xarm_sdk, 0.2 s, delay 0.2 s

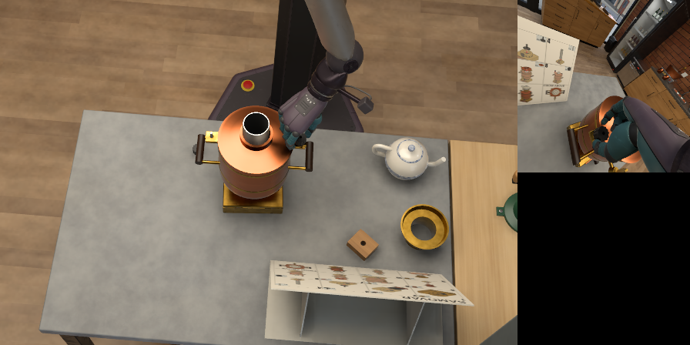R 453 190 1062, 0 0 -100, 92 -40 0, 17, tips 15 24 124, 15 70 125, 7 43 73, -10 41 65, -22 40 58. Base. Camera 1236 417 2571, -40 -16 -90, -44 90 3
arm.set_servo_cartesian([453.0, 190.4, 1062.3, 180.0, 0.1, 66.2])
arm.set_gripper_position(155)
arm.move_thumb(15.3, 23.9, 124.4)
arm.move_index(15.3, 70.1, 125.1)
arm.move_middle(6.5, 42.6, 72.9)
arm.move_ring(-10.3, 41.1, 64.8)
arm.move_little(-21.8, 39.8, 58.3)
base.move(0.0, 0.0, 0.0)

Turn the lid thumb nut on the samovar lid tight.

arm.set_servo_cartesian([449.8, 190.0, 1062.5, 180.1, -0.1, 120.7])
arm.set_gripper_position(156)
arm.move_thumb(15.2, 24.0, 124.4)
arm.move_index(15.2, 70.0, 125.1)
arm.move_middle(6.5, 43.1, 73.9)
arm.move_ring(-10.3, 40.4, 65.1)
arm.move_little(-21.5, 38.8, 59.8)
base.move(-0.2, 0.0, 0.0)
